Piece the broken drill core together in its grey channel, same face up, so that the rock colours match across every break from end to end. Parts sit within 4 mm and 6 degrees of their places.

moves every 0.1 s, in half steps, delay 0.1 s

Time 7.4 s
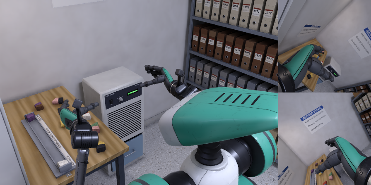C530 R504621496405516526521473594096t515488623i521606624m504606625r487607622l472604602e577700463 L445622443524512596597491477096t515512623i521394624m504394625r487393622l472396602e450695362

hold
R502492499e488500489 L502492499e506498506
R503478498e469494470 L501478497e514488515
R502458496501500502500e455480453 L502460496501500502500e525472520
R502446496e453464449 L502446496e526460521
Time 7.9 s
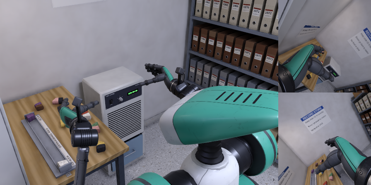C530 R504617496405516526521473594096t515488623i521606624m504606625r487607622l472604602e572698458 L445618443524512596597492477096t515512623i521394624m504394625r487393622l472396602e452692365

R503438498e452454452 L502440496e525450524
R503448501e466454458 L499448498e524454515
R499454503e472456461 L498454501e524456511
R497460502e479458461 L498460504e524460508
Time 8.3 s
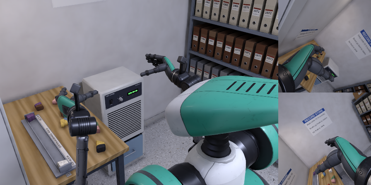C530 R504606495405516526521472594096t515488623i521606624m504606625r487607622l472604602e564689450 L446607442524512596597492477096t515512623i521394624m504394625r487393622l472396602e457683368

R498460501e477458460 L499458503e525460510
R499464503e478460455 L498464501e530466509
R499476503e482468450 L498476501499500498500e535474506
R499492503499500498500e483482459 Le529490508
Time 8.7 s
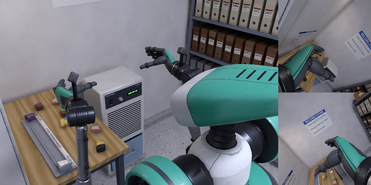C530 R504599496405516526521472594096t515488623i521606624m504606625r487607622l472604602e560681441 L445600443524513596597492476096t515512623i521394624m504394625r487393622l472396602e462676370

L498500501
hold
R498498501
hold
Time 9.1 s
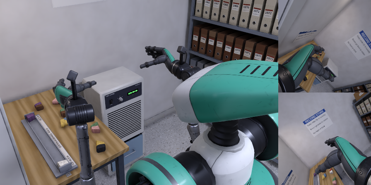C530 R504599496405517526521473594096t515488623i521606624m504606625r487607622l472604602e559680438 L445600443524513596597491477096t515512623i521394624m504394625r487393622l472396602e464676371

hold
L502498499 B500498502
B501494507
B503488514
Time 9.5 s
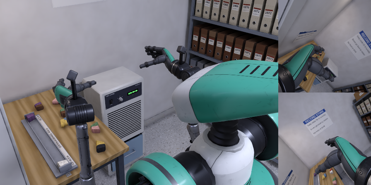C530 R503599495405516525520473594096t515488623i521606624m504606625r487607622l472604602e559680439 L445600442524513596597491477096t515512623i521394624m504394625r487393622l472396602e465675371

B505482522
B506476529
B507470536
B509465543
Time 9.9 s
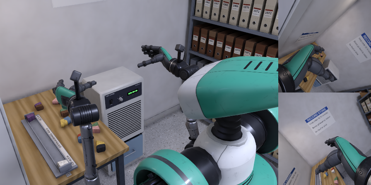C530 R500599499403517518513473595096t515488623i521606624m504606625r487607622l472604602e559680446 L445600442517513598598491484096t515512623i521394624m504394625r487393622l472396602e471675371

B511459550
B512455556
B513450561
B515446566
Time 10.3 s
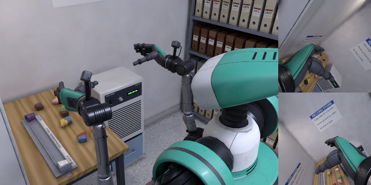C530 R492599504401516503499473596096t515488623i521606624m504606625r487607622l472604602e559680461 L447600439502513599600491499096t515512623i521394624m504394625r487393622l472396602e482675373

B517441571
B518438576
B519435580
B520432583
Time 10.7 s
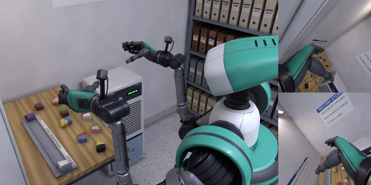C530 R482599509402516486482473594096t515488623i521606624m504606625r487607622l472604602e556680476 L449600437484513598598491517096t515512623i521394624m504394625r487393622l472396602e493675378

B521430586
B522428589
B523427591
B523425592
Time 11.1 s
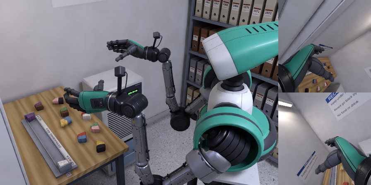C530 R465599512410516460457473586096t515488623i521606624m504606625r487607622l472604602e544680502 L453600434458513590590491543096t515512623i521394624m504394625r487393622l472396602e513675390

B523425592
B523425592
B523425592
B522426591
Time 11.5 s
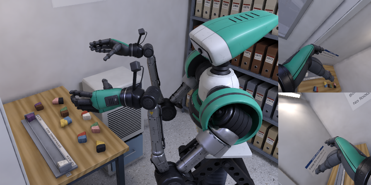C530 R449599511423516438436473572096t515488623i521606624m504606625r487607622l472604602e527680522 L457600433437513576576491564096t515512623i521394624m504394625r487393622l472396602e526675406

B522428590
B521430587
B520431585
B519434581
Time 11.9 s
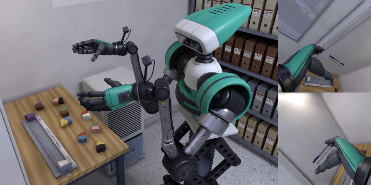C530 R434599507440516421421473555096t515488623i521606624m504606625r487607622l472604602e508680536 L461600432420513559558491581096t515512623i521394624m504394625r487393622l472396602e535675423

B519437577
B517441572
B516444568
B514449563
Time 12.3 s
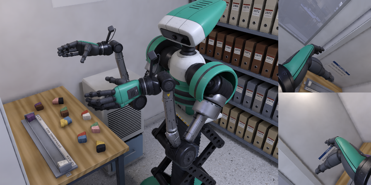C530 R423599500458516411411473537096t515488623i521606624m504606625r487607622l472604602e489680543 L464600433410513541540491591096t515512623i521394624m504394625r487393622l472396602e539675439

B513453558
B511458551
B509463545
B508469538
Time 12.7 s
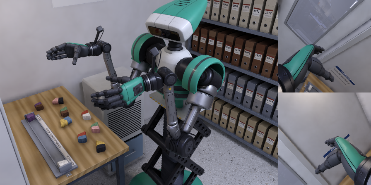C530 R416599494471516406407473524096t515488623i521606624m504606625r487607622l472604602e475680547 L467600434405513527526491596096t515512623i521394624m504394625r487393622l472396602e539675450

B506474531
B505480524
B503486517
B502492510
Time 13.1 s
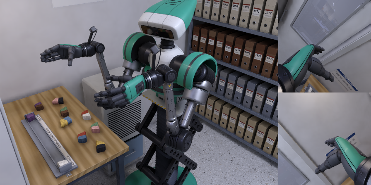C530 R413599491478516404405473517096t515488623i521606624m504606625r487607622l472604602e469680547 L468600434403513521520491598096t515512623i521394624m504394625r487393622l472396602e539675455

hold
hold
hold
hold
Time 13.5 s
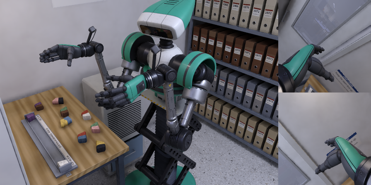C530 R413599490479516404405473516096t515488623i521606624m504606625r487607622l472604602e467680547 L468600434403513520519491598096t515512623i521394624m504394625r487393622l472396602e539675456

hold
hold
hold
Ri501500500r500494501l500499500
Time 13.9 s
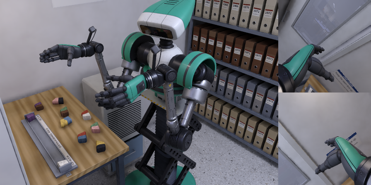C530 R412599490479516404405473516096t515488623i521606624m504606625r487607622l472604602e467680547 L468600434403513520519491598096t515512623i521394624m504394625r487393622l472396602e539675456

Ri502500500m501500500r500467498l502482507
Rm502500500r502438474l505451500
Ri502500500m502500500r502445453l507438474
Rr503470452l505456455
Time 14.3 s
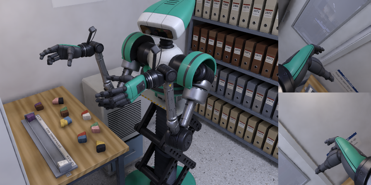C530 R413599490479516404405473516096t515488623i523605624m506606625r489546597l476554602e467680547 L468600434403513520519491598096t515512623i521394624m504394625r487393622l472396602e539675456

Rl503484459
Rl500499480
Rl500501494
R496506505t500505501i500492501m500495500r500500496l501501497e493504512
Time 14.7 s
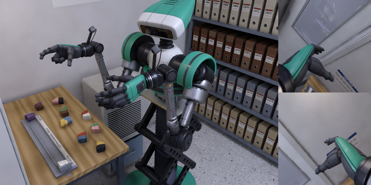C530 R413599490479516404405473516096t515488623i524605624m506606625r490540570l478538561e467680547 L468600434403513520519491598096t515512623i521394624m504394625r487393622l472396602e539675456

R484518515503496498500t500510501i500486501m500489500e478510536
R468536528508494497500t500511501i500486500m500488500e460518571
R453554542511492498500t500512500i500495500m500488500e447522610
R448572553512490497500t500505500i500496500m500495500e449524645
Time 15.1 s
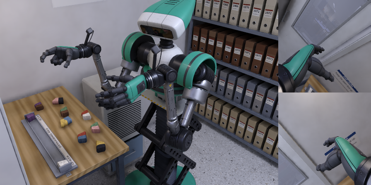C530 R407606494482521404404473512077t515500624i524590625m506593625r490540567l479539559e461683560 L468600434403513520519491598096t515512623i521394624m504394625r487393622l472396602e539675456

R446582561514486496500t500505500i500498500m500495500e466518650
R450584563516486495500t500507501i500494500m500497500r500500499e497516628
R456588564516486495500t500502500i500499500m500499500e521516603
R467588567514486496500m500499500
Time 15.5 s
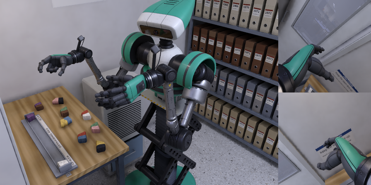C530 R397623507492530405403476501066t515507625i524586625m506589625r490540566l479539559e459687586 L468600434403513520519491598096t515512623i521394624m504394625r487393622l472396602e539675456

R475592568515486497500i500502500
R483592570515486497500
R492592572517488496500
R499592572515488497500
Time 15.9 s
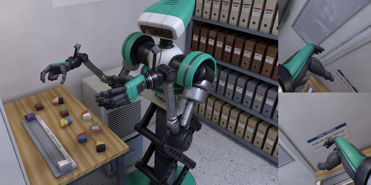C530 R394642522501540408403479490068t515505624i524588625m506588625r490540566l479539559e468689602 L468600434403513520519491598096t515512623i521394624m504394625r487393622l472396602e539675456

R505592573516486499500
R507592574516486499500
R509592573516488499500
R513592572514488500500
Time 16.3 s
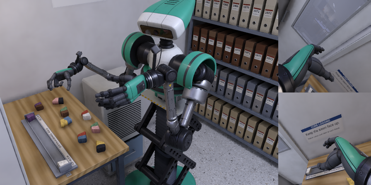C530 R395659535508548413404481481068t515505624i524588625m506588625r490540566l479539559e477689611 L468600434403513520519491598096t515512623i521394624m504394625r487393622l472396602e539675456

R516592573514488500500
R518590572514488500500
R518590572514486500500
R521590572514486500500
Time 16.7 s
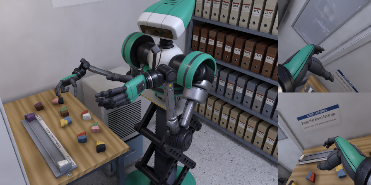C530 R399677550514556418406483472068t515505624i524588625m506588625r490540566l479539559e488688618 L468600434403513520519491598096t515512623i521394624m504394625r487393622l472396602e539675456

R522592574514488500500
R523590573514488500500
R522590571514488500500
R522586567514488503500
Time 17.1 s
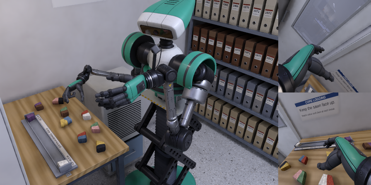C530 R404698567522564427409487461068t515505624i524588625m506588625r490540566l479539559e497685622 L468600434403513520519491598096t515512623i521394624m504394625r487393622l472396602e539675456

R519578562512490504500
R516562551511492502500
R512546537507494500500
R508528523504496500500
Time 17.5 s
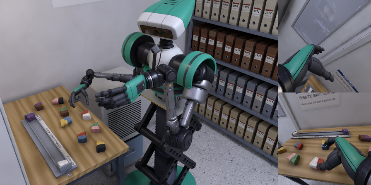C530 R408712578525570432411488455068t515505624i524588625m506588625r490540566l479539559e500684624 L468600434403513520519491598096t515512623i521394624m504394625r487393622l472396602e539675456

hold
R499502503
hold
hold
R510512489501502497500
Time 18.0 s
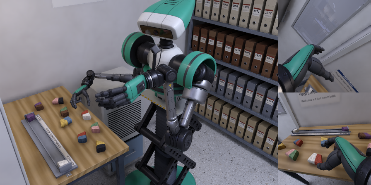C530 R409714579525570433412488454068t515505624i524588625m506588625r490540566l479539559e500684624 L468600434403513520519491598096t515512623i521394624m504394625r487393622l472396602e539675456

R519524478500504496500t500503500i500498500m500498500
R527536468t500506500i500497500m500497500
R523538466499502498500t500502500i500498500m500498500
R517534470t500506500i500494500m500494500
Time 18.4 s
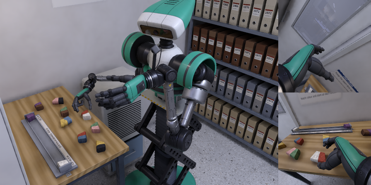C530 R412719575525569433411490456063t515508624i524586625m506586625r490540566l479539559e503685622 L468600434403513520519491598096t515512623i521394624m504394625r487393622l472396602e539675456

R509528480t500510500i500489500m500489500e509502496
R505520490t500512500i500488500m500488500e504494509
R502512496t500511500i500488500m500488500e500492514
Rt499497500i500488500m500488500e501494509
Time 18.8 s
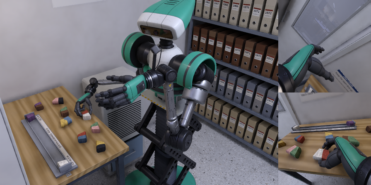C530 R414724571525569433411490456043t516517625i524574626m506576626r490540566l479539559e505685621 L468600434403513520519491598096t515512623i521394624m504394625r487393622l472396602e539675456

Rt500505499i499498499m500496498
Rt500516497i499496498m500494497r500500497l500500498
Rt501527494i499496498m500493496
Rt501525495i499494499r500500497l501500497
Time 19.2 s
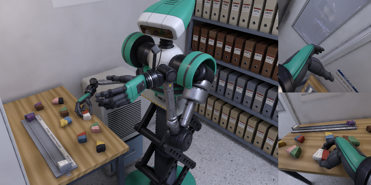C530 R414724571526569433411490456041t516517624i524572625m506574625r490540564l479539557e505685622 L468600434403513520519491598096t515512623i521394624m504394625r487393622l472396602e539675456

R498494501t500524495i499490499m500488497r500500497
R498480501i499489498r500500497l501501498
R500458496r500500497l500500498
R499436487t502523495m499486496r500500497l500500498
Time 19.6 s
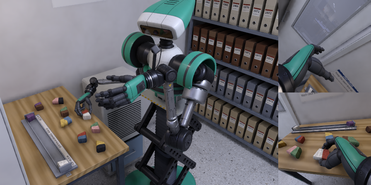C530 R414721571525569433411490456040t514518624i524572625m507575626r490540561l479540555e506684623 L468600434403513520519491598096t515512623i521394624m504394625r487393622l472396602e539675456

R497430462500498500500
R489442428500496500500t503523495i499491498r500501497l500501498
R484462398500494500500
R481478386500494500500
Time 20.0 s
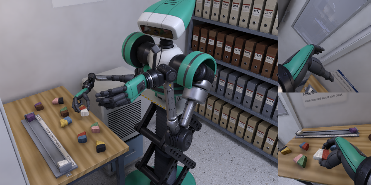C530 R412709558527569433412490454040t515518624i524571625m506574625r490540558l478541552e501685623 L468600434403513520519491598096t515512623i521394624m504394625r487393622l472396602e539675456

R480488384500494500500m500487496r500501499l500501499
R481492386500494500500
R481496386500494500500
R480498384498494501500r500502499
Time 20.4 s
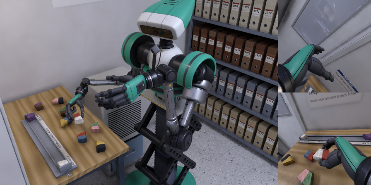C530 R408708535531569435414491450040t515518624i524571625m506574625r490541557l478542551e489688616 L468600434403513520519491598096t515512623i521394624m504394625r487393622l472396602e539675456

R480500384498494501500
R480502384500494500500e446516428
R480504384500496500500
R481506382500496500500
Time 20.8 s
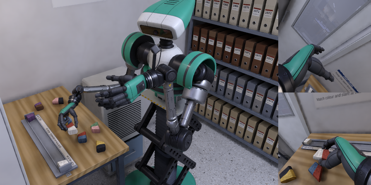C530 R405708515533569436416491446040t515518624i524571625m506574625r490543556l478542551e480691607 L468600434403513520519491598096t515512623i521394624m504394625r487393622l472396602e539675456

R482506383498494501500
R480506384498494501500
R482508390500494500500
R484508401500496500500
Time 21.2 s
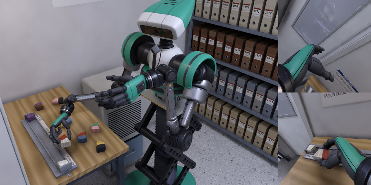C530 R400710489537569438419491442040t515518624i524571625m506574625r490543556l478542551e467691587 L468600434403513520519491598096t515512623i521394624m504394625r487393622l472396602e539675456

R487506420500496500500
R491504442
R493500464
R497500485
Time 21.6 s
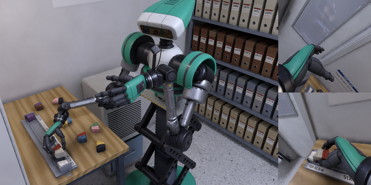C530 R398711477538569438420491440040t515518624i524571625m506574625r490543556l478542551e462688577 L468600434403513520519491598096t515512623i521394624m504394625r487393622l472396602e539675456

Rt503524495i498491498
hold
hold
R503508498496498500500
